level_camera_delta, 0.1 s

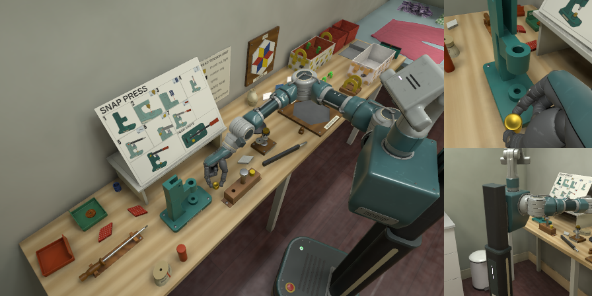R -17 865 597, 5 82 -57, -100 0 -9, 11, tips 15 28 124, 15 64 126, 7 45 64, -10 43 57, -21 41 52. Base. Camera 1771, 1 75 67, 100 -1 0

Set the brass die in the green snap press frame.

R490502500500519500489t501506499i501493498m500500500r500500500l500501500
